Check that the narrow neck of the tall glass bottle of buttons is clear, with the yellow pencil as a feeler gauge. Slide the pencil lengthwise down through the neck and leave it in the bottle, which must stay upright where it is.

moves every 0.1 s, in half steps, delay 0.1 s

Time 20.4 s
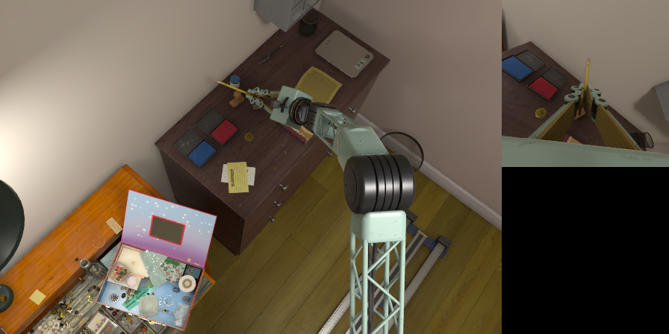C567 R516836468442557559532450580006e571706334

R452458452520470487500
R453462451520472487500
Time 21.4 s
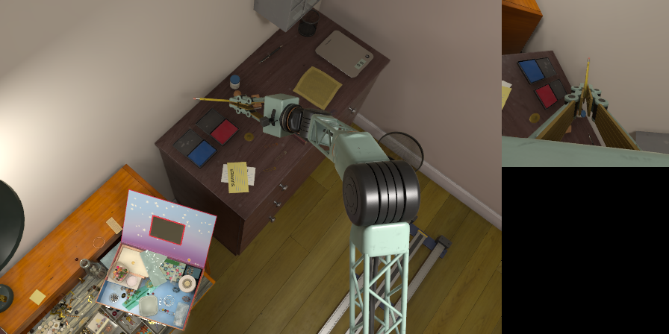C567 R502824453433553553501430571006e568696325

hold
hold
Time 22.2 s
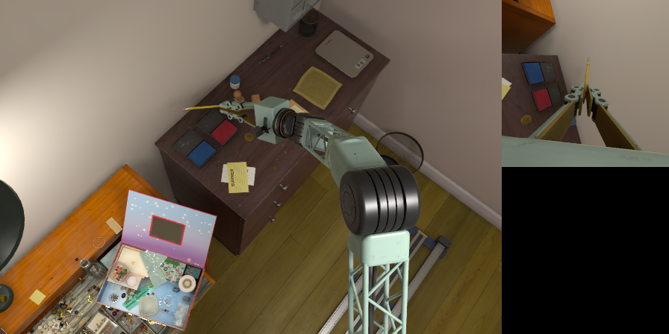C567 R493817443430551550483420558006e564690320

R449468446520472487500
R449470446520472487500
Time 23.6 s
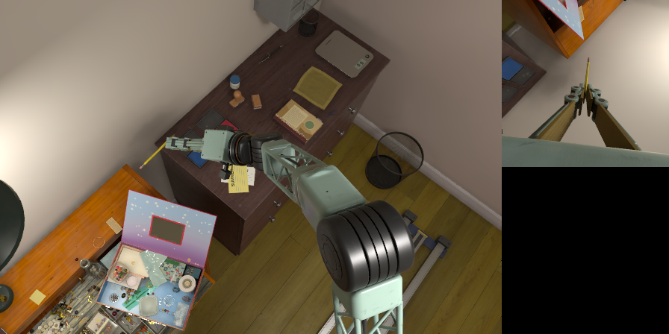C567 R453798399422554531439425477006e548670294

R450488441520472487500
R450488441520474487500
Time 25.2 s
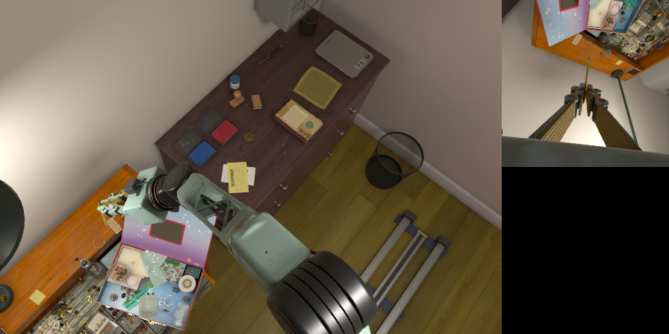C567 R411796348429570508477487404006e528662270

R440526427515474491500
R439530425514478493500
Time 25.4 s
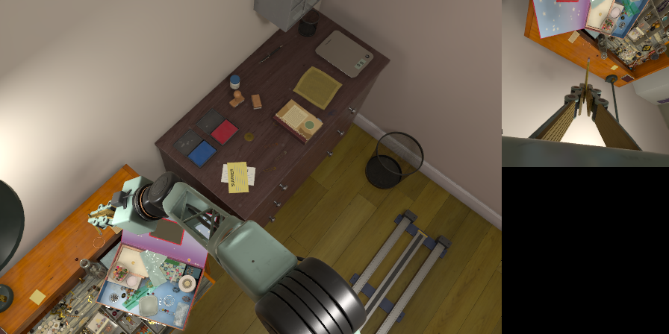C567 R404799340431572505487494401006e524663268

R442536431509484497500
R449536438506492499500
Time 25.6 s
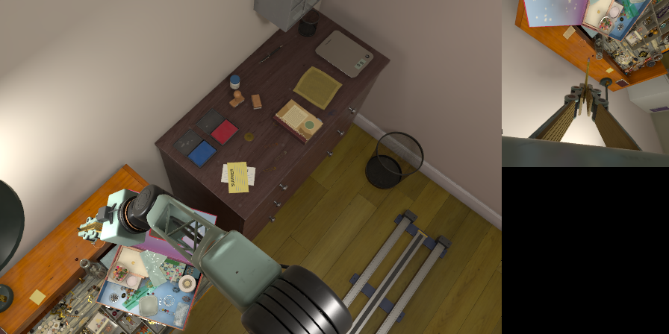C567 R397802332433574504494500400006e519664265

R461534453
R472528465499498502500
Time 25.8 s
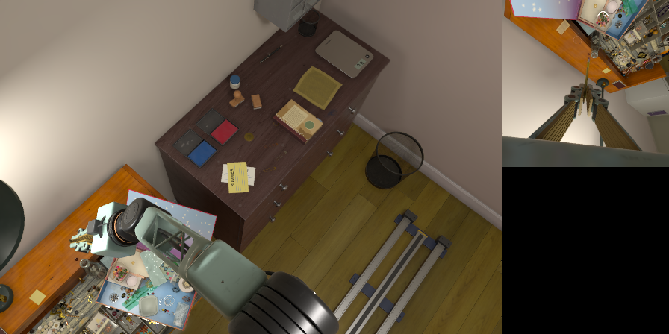C567 R392806326433574504496502400006e514665263

R483518479
R489512488
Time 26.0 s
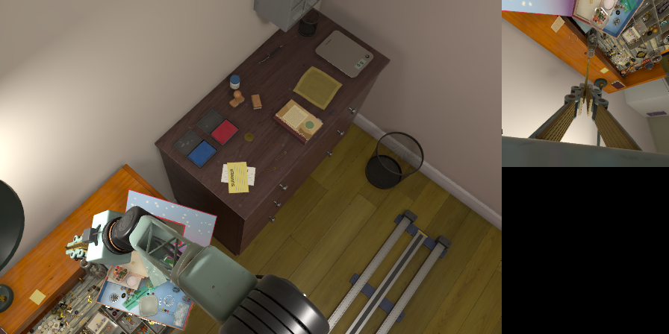C567 R389809322433574503496501400006e511666262

R494506494
R497504498
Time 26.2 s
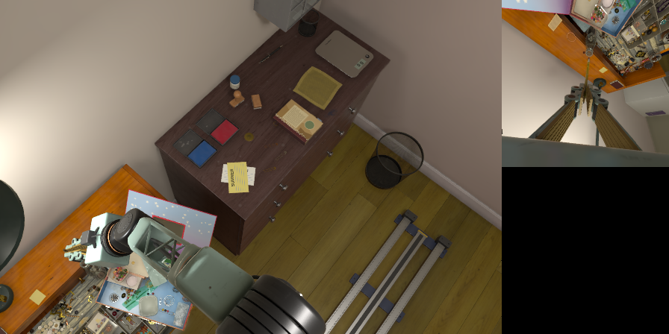C567 R388810321433574503497501400006e510667262

hold
hold
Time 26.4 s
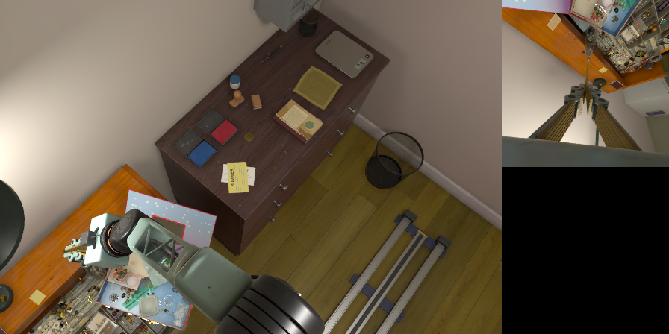C567 R388810321433574503497501400006e510667262

R500500500
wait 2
R498510503
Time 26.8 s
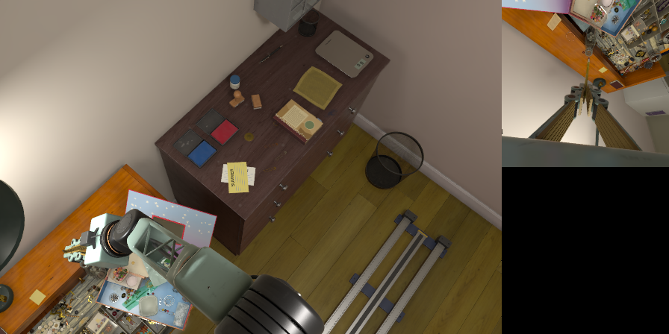C567 R388810321433574503497501400006e510667262

R498522506499500497500
R498528506
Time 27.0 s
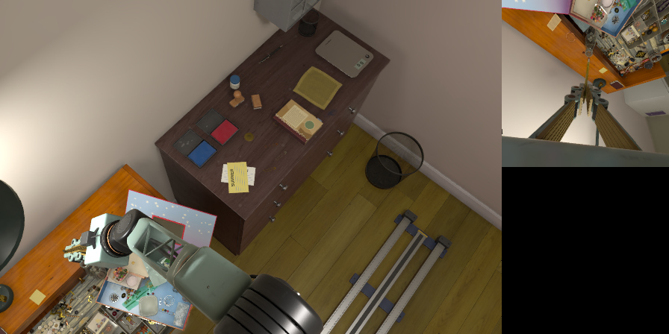C567 R388812321433574503497501400006e509667263

R499524502
R500524500
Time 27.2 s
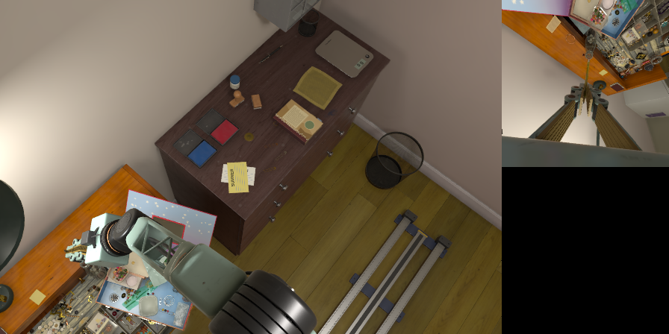C567 R388815322434575502497500400006e508669264

R500530500
R500534500
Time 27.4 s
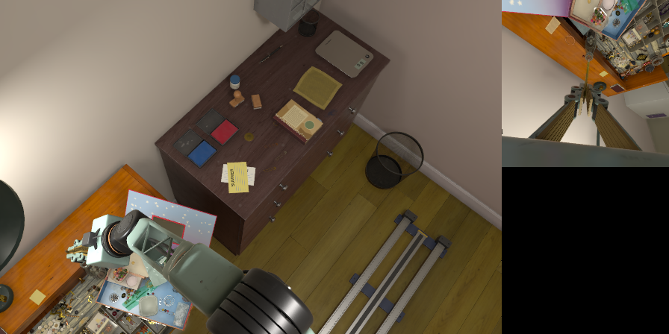C567 R388818322434575503497501400006e507670265

R500540500
R500548500
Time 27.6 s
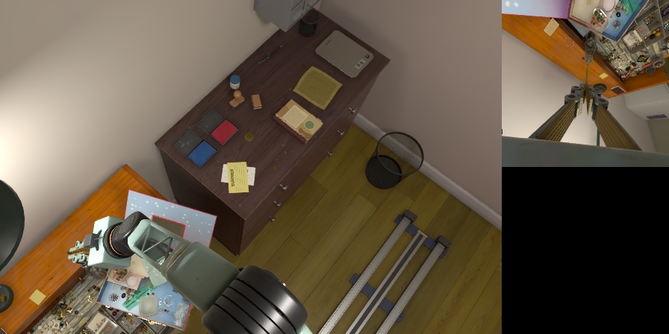C567 R388822322434575502497501400006e505672267

R500554500
R500558500
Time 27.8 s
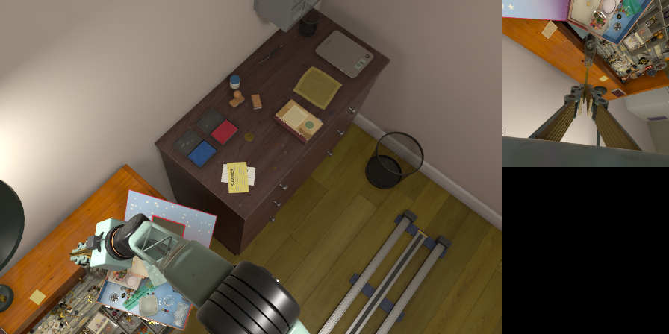C567 R388827322434575502497500400006e503674269

R500558500
R500558500
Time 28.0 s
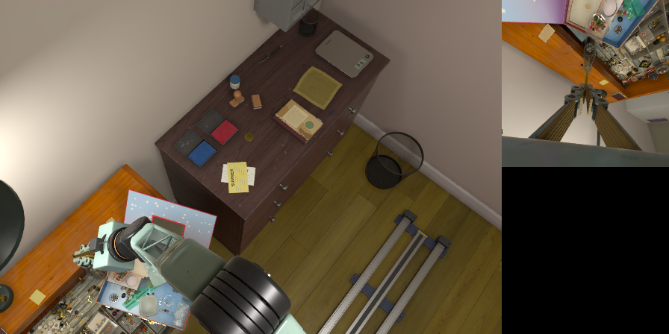C567 R388834322434575502497500400006e500677271

R500556500
R503544499
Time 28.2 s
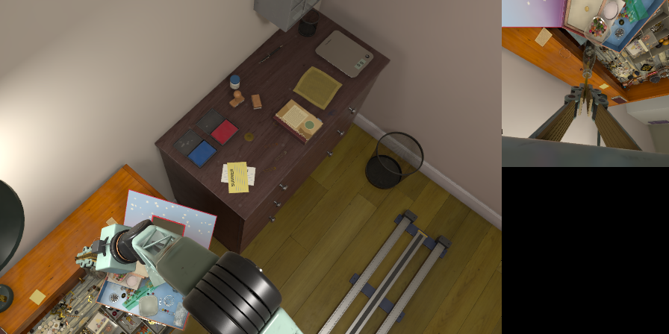C567 R388840322434575502497500400006e497681274

R502532501
R501522498
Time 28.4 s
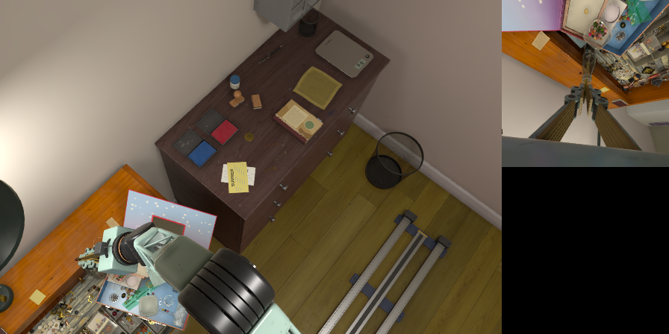C567 R388845322433575502497500400006e495684276

R500514500
R500506500
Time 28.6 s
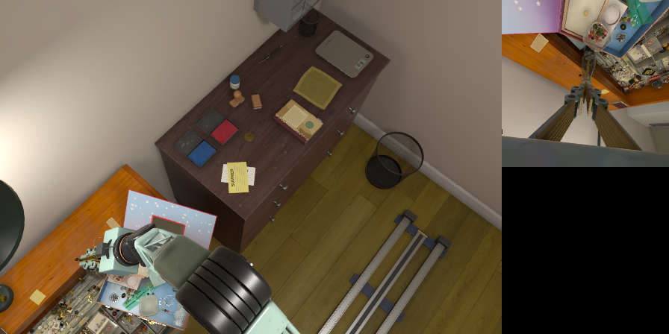C567 R388847322433575502497500400006e494685277

hold
hold
hold
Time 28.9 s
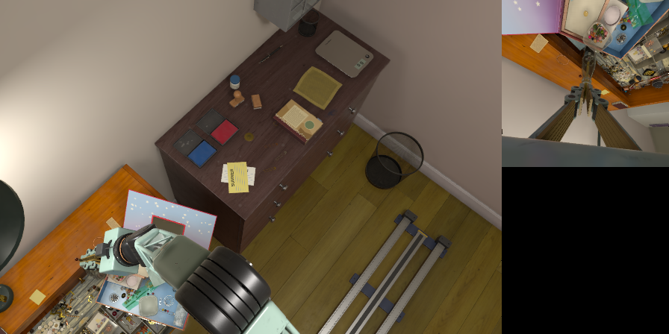C567 R388847322434575503497501400006e493686277

R500500500500500500539
hold
hold
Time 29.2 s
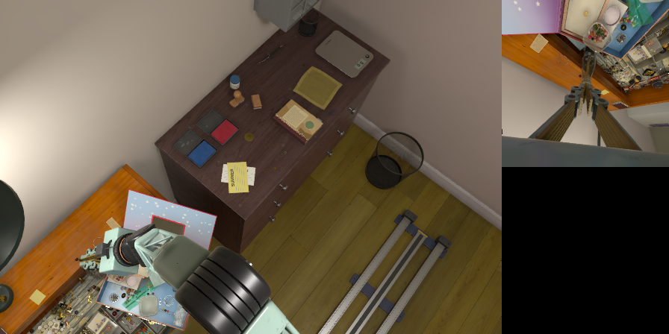C567 R388847322434575503497501400006e493686277

hold
hold
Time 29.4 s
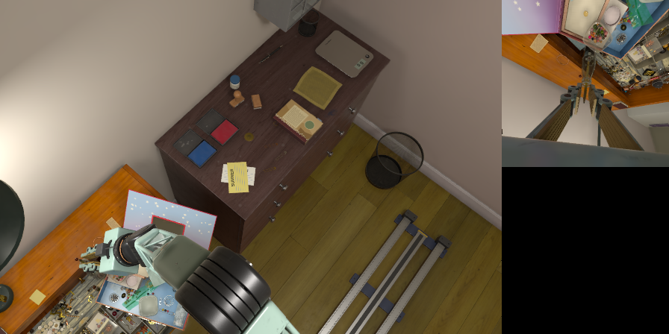C567 R388847322434575503497501400026e493686277

hold
R510494499
